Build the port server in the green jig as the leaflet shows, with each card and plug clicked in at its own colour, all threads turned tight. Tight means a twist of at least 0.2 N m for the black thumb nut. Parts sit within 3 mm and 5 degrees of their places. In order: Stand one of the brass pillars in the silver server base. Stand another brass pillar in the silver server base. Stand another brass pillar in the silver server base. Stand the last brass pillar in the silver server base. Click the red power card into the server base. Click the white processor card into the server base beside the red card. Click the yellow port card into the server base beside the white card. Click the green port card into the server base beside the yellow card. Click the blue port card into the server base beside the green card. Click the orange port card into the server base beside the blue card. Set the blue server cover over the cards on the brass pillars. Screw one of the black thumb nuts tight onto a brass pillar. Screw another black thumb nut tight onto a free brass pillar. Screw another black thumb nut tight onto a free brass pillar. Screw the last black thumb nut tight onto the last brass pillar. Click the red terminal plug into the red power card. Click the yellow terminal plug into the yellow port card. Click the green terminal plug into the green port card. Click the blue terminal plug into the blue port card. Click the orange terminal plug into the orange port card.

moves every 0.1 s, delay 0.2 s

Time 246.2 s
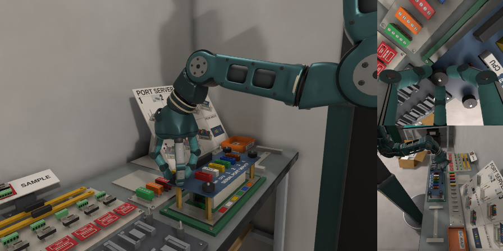C512 R492557377500600500597500478028t500477651i518511651m481511652e562503334

R499500501500445500500
R499500501500445500500t500501500i499500500m501500500
R500500501499445500500t500504500i496498500m504498500
R500500500499446500500t500504500
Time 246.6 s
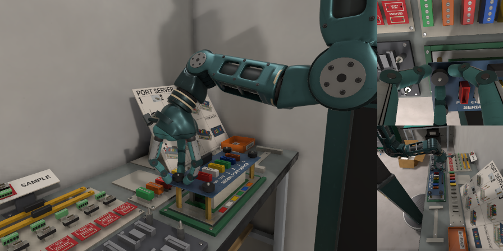C512 R492557377500600501584499554031t500476652i520512653m480512652e553504341

R500500500500477500500t500502499i496498498m503498498
R500500500500521499500t500506497i492495496m508496496
R501500500500548499500t500509496i488493494m513493494
R501499500500555500500t500507497i491495496m510494495
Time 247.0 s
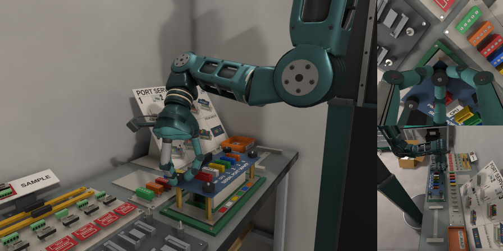C512 R492557377500600500550500587023t500479652i516509652m482510652e549504344

R501499499500556500500t500508497i490494495m511494495
R501499499500555500500
R501499499501553501500t500503499i496497498m505497498
R501499499501549500500t500499500i501500500m499500500
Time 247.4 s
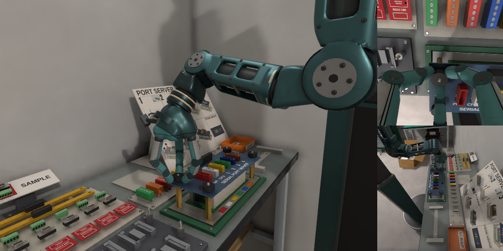C512 R492557377501600499597499523021t500481651i515509651m484510652e558503336

R500499499501533501500t500499500
R500500499501497501500t500498500i501501500m499501500
R500500500500466500500i501501500m499501500
R499500501500451500500
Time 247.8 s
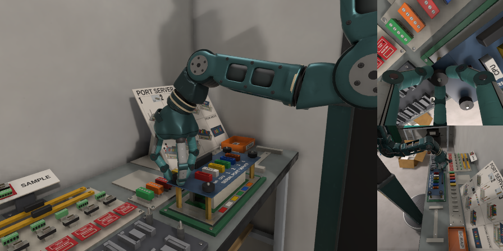C512 R492557376500600500595500469024t500479652i517510652m482510652e563503334

R499500501500446500500
R499499501500445500500i502501500m499501500
R500499500500444500500t500501500i499499500m502499500
R500500500500444500500
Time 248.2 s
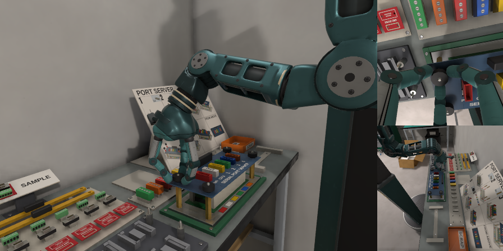C512 R492557377501600500591499540027t500477652i518511652m481511652e554504339

R499500500499452500500t500504499i494496498m506496498
R499500501499491500500t500503500i499499500m501499500
R500500500500532500500t500502499i496497498m504497498
R501500499500551499500t500506498i491495496m510494495
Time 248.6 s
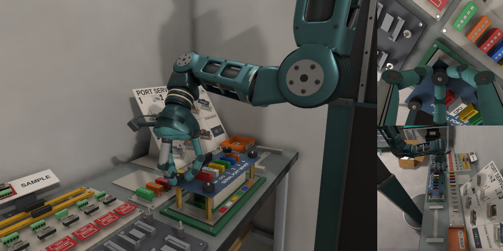C512 R492557377500600500543500590023t500480652i517510652m483510652e548504346

R501500499500555500500t500507497i490494495m511494494
R500500499500556500500t500508496i490494494m511493494
R500500499501555500500t500506497i492495496m509495496
R500499500501551500500t500502499i497499499m503498499
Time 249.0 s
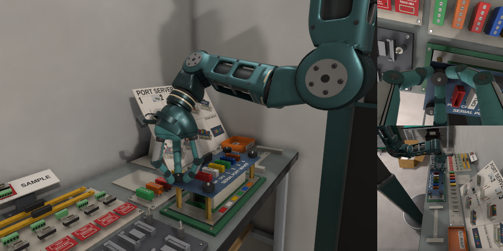C512 R492557377501600499593500537021t500480652i515509651m484509651e557504337

R500499500501548501500t500499500i501500500m499500500
R499499500501522501500t500499500i502501500m499501500
R499500500501484501500t500498500i502501500m499501500
R500500501500459500500m499501500
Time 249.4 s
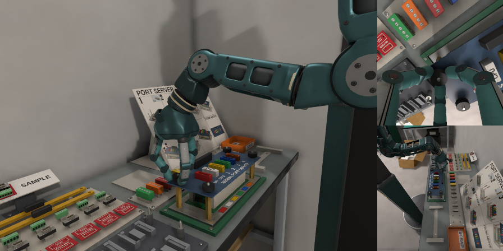C512 R492557376500600499594499467023t500479652i516509652m483510652e563503334

R499500500500449500500
R499500500500446500500
R500500501500445500500i502501500m499501500
R500500501500444500500t500502501i499499501m502499501
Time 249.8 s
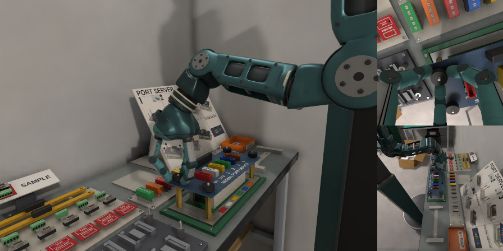C512 R492557376500600500596500527026t500477652i518510652m482511652e556504337

R499500500500444500500t500503501
R499500500499462500500t500503501
R500500501499504499500t500503499i496498498m505497498
R500500501500539499500t500507497i490495495m511494495
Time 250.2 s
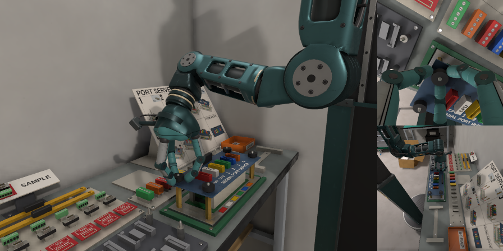C512 R492557376499600501547500588024t500479653i518510653m482510653e547504346

R500500500500553500500t500508496i490494495m512493494
R500500500501556500500
R500500500501556500500t500508496i490494495
R500499501500553500500t500505498i494496497m507496497
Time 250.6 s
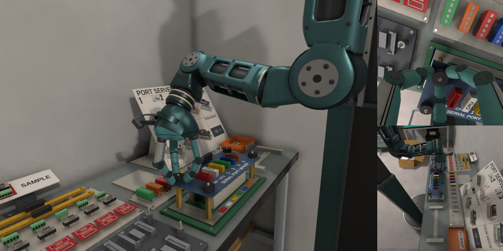C512 R492557376501600499587500550021t500480652i516509652m484509652e555504338

R501499501500550501500t500501500i499499500m501499500
R501500500501543501500t500499500i501500500m499500500
R500500500501511500500t500499500i502501500m499501500
R500500500500475500500t500498500i502501500m498501500
